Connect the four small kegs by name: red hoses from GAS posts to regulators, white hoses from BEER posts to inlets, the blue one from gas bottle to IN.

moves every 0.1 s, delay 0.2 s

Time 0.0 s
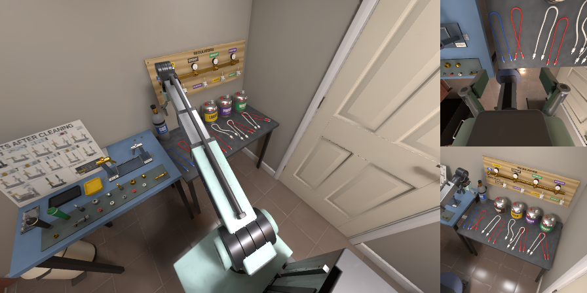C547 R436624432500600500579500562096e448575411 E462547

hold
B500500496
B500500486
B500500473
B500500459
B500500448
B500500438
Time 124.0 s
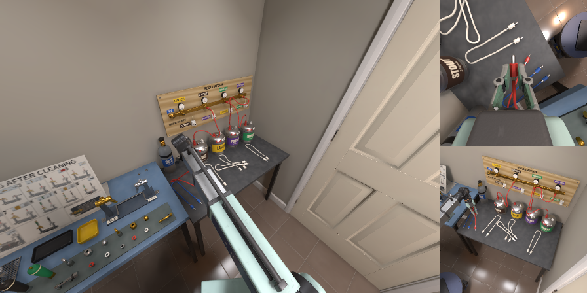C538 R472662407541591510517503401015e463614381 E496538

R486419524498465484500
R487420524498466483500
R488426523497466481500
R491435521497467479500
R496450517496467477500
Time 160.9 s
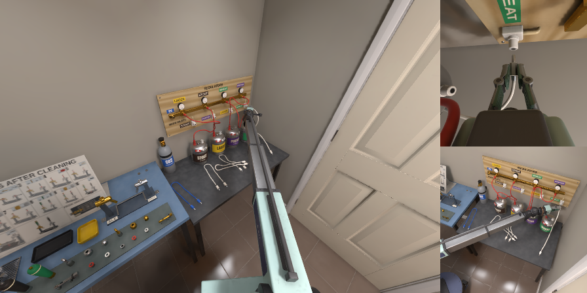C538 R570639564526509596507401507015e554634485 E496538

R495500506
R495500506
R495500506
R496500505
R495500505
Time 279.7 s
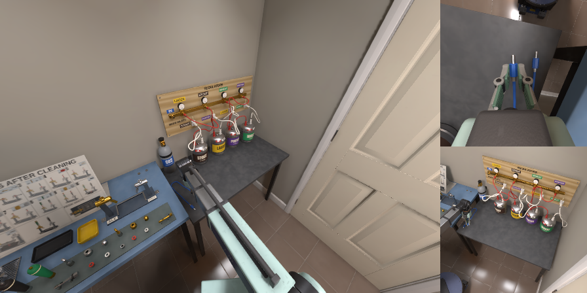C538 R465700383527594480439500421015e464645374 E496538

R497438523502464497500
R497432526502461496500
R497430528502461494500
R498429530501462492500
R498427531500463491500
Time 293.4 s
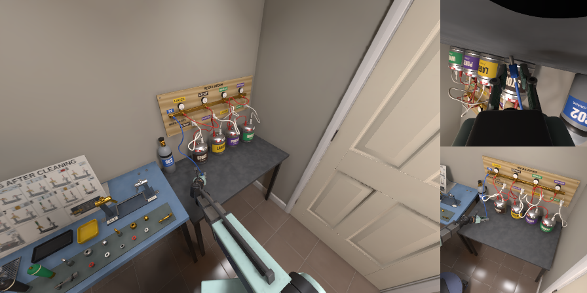C538 R469710430504545589404526492017e479676359 E496538

hold
hold
R500496499
R500491497
R500484495
R500480494
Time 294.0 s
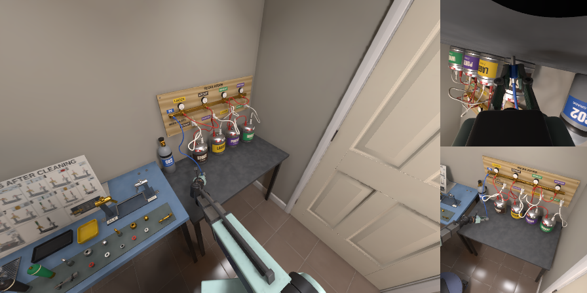C538 R469710430504545589404526492015e479676359 E496538

R500480494
R500484495
hold
R500496499
hold
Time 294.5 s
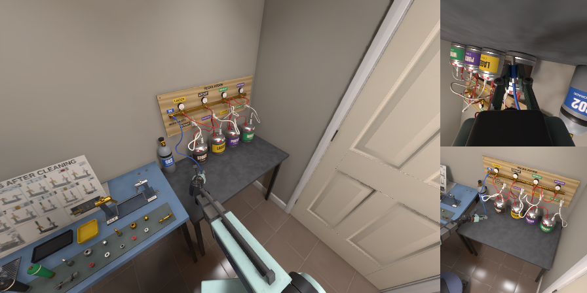C538 R469702428504545589404526492015e479669357 E496538

hold
hold
R498497501500502503500
R496493501499504506500
R492486503499509513500
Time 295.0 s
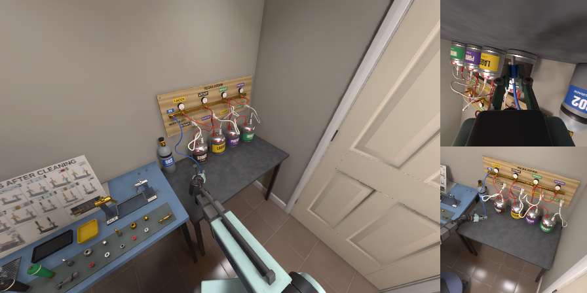C538 R469701428504545589404526492015e479668356 E496538

R489479505499514519500
R485472506499518525500
R483468507499521529500
R482465508500523531500
R481464508501524531500
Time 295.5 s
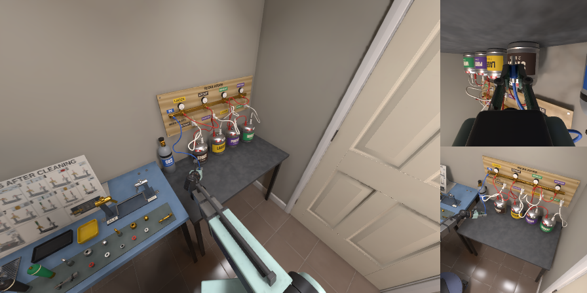C538 R464693429509548587400500509015e474662359 E496538

R480465506501525531500
R479466504502525530500
R476469501502526530500
R473471498503526530500
R471473495504527530500
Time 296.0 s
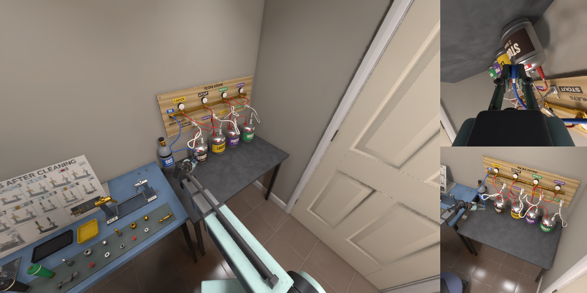C538 R455678432517553583421456544015e462646364 E496538

R469474492504527530500
R469475491505527529500
R468475491505528529500
R468476491506528528500
R468475491507529528500
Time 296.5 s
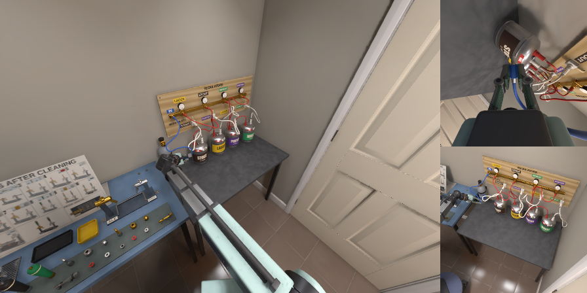C538 R442666429525558578471427563014e447634366 E496538

R468476491507529527500
R468476492508528526500
R470479496507525523500
R472482500506522519500
R475487508504516514500
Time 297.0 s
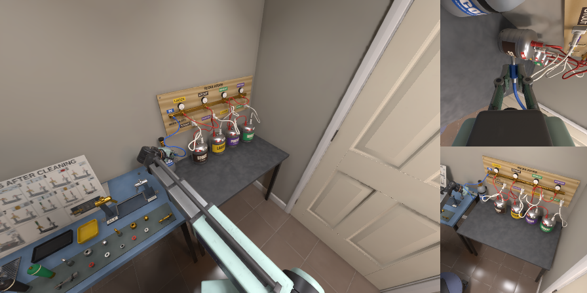C538 R428655425532562572530421554014e429623367 E496538

R476492514503510509500
R479496518502505504500
R483498518
R488499515
R493500510
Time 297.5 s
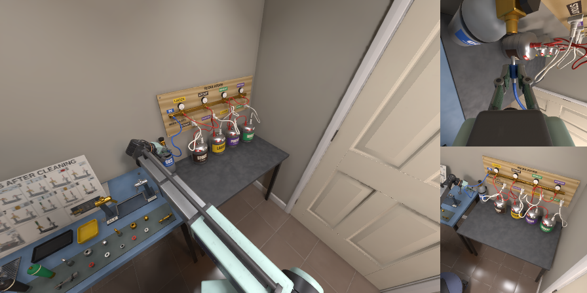C538 R417651430536563569552426541014e416617373 E496538

R496500505
hold
hold
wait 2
R499500502
R497500504
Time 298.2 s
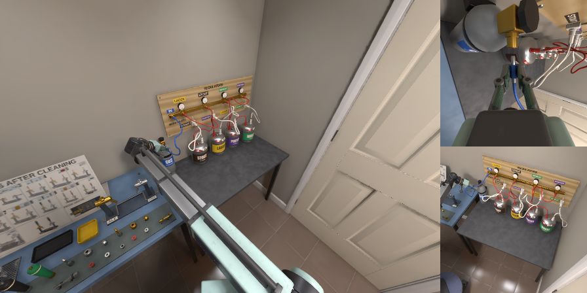C538 R415650433536563569552425541014e413617377 E496538

R496500505
R495500505
R496500505
R496500506
R496500506
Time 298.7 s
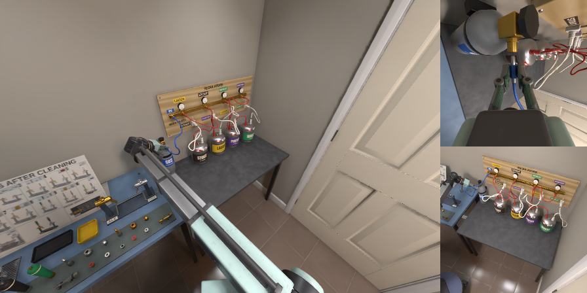C538 R413651435536563569552425541014e411617379 E496538

R495500506
R495500505
R495500505
R494500506500499501500
R493500507
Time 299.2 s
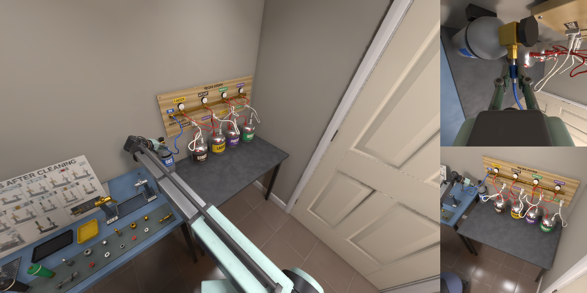C538 R412651437536563568552425541014e409617381 E496538

R493500507
R493500507501498501500
R491501508
R490501509
R489501511
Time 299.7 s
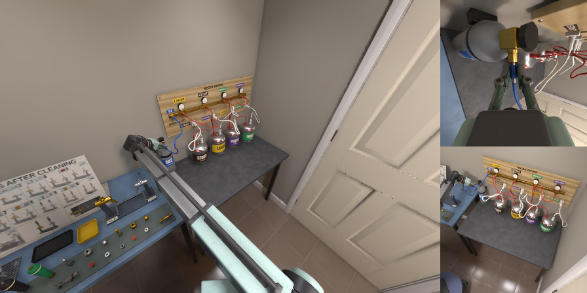C538 R410651439536564568553426542014e408617383 E496538

R488501511502497501500
R488501511
R486502512
R485502514
R483502516502496502500
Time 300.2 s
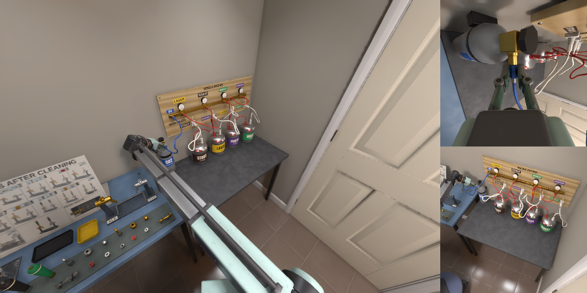C538 R409651440536563568552426541014e407617384 E496538

R498503502500500500500
hold
hold
hold
hold
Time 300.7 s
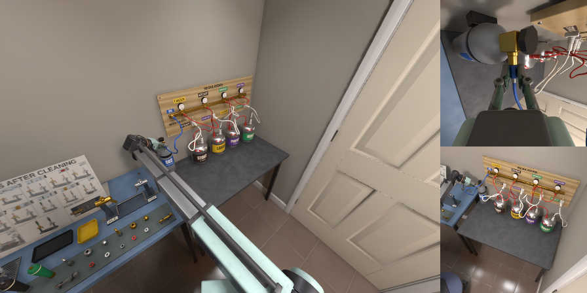C538 R410651439537563568553425541015e407617384 E496538

hold
R499502501499500500500
R501501499
R502501499
hold
hold
R500500500500500500500
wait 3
R500500500500500500521
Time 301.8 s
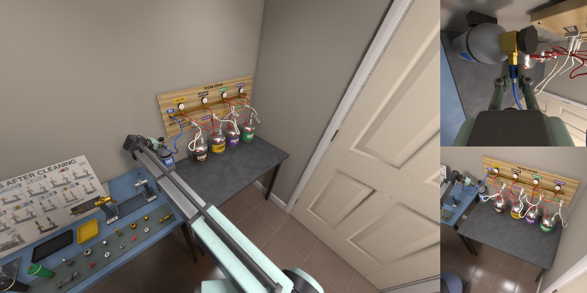C538 R410651439537563568553425541015e407617383 E496538

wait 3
R500500500
hold
R500499499
R500497496500501500500
R498493490
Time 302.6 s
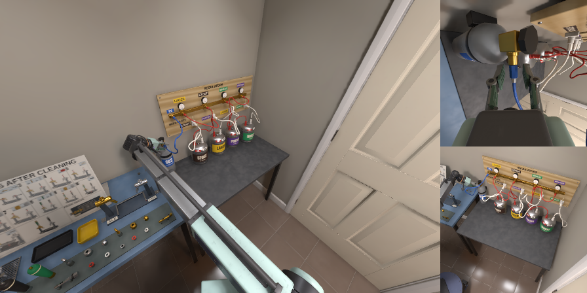C538 R410651439537563568553425541036e407617383 E496538

R493486483
R488478476
R482470468
R481465461
R484463455499500499500
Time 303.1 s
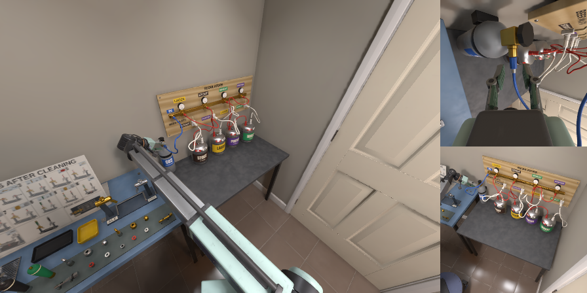C538 R407645433537563568553425540036e405613379 E496538

R494466451
R506473449
R519480447500500500500
R531486446
R537491447
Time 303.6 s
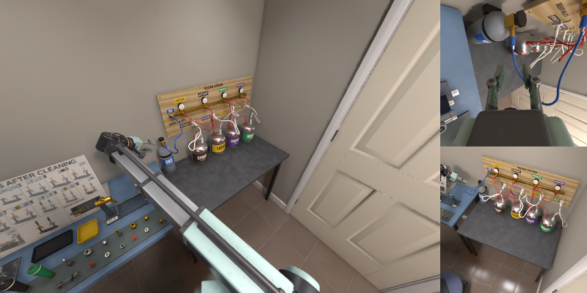C538 R403631414538564567552425541036e402600361 E496538

R536494452
R531495460
R522497471
R514498482
R507499492
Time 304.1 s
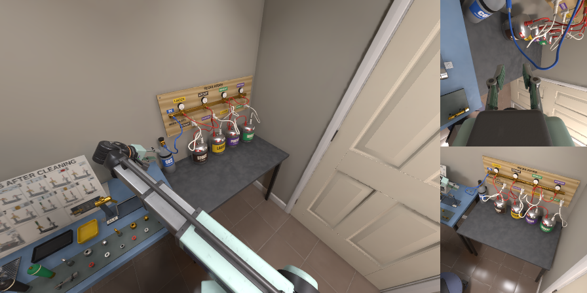C538 R418627391537564568553426541036e416596340 E496538

hold
hold
hold
hold
hold
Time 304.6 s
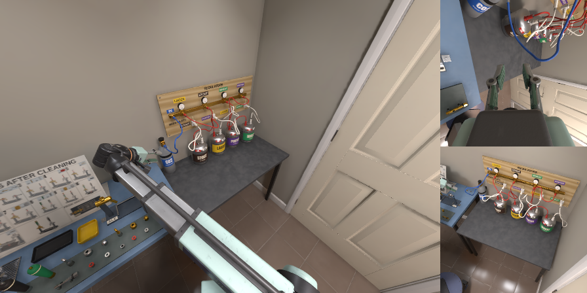C538 R421626387537564568553425541036e420596336 E496538

hold
hold
hold
hold
hold
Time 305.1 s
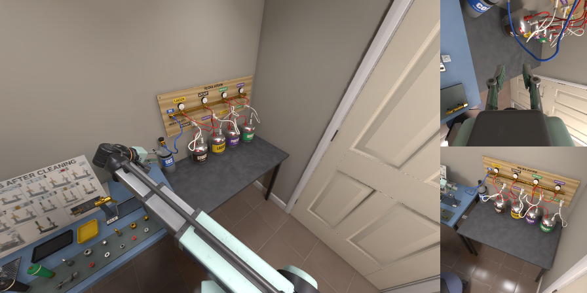C538 R421626387538564567553425541036e420596336 E496538

done
